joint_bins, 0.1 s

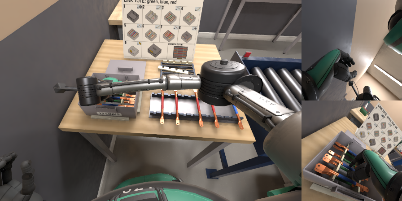R joints 74 6 -91 94 27 -97 101, 472 86 45, 9 -2 -100, 96 -26 10, 4, tips 15 34 124, 16 61 126, 7 44 66, -10 40 59, -21 38 54. L joints -56 17 -3 124 24 82 65, 205 245 193, 65 -45 61, -16 -87 -46, 21, tips 15 -29 124, 21 -64 126, 4 -65 125, -12 -65 122, -28 -67 110. Torso joints 280. Base. Head -10 49. Camera 114 -13 481, 58 -11 -81, -17 -99 1

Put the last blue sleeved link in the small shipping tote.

129 128 129 129 129 127 128 12 128 128 128 128 128 128 128 128 129 128 128 129 128 128 128 128 128 128 128 128 128 128 55 128 128 128 128 128 128 128 128 128 128 128 128 128 128 128 128 128 128 128 128 128
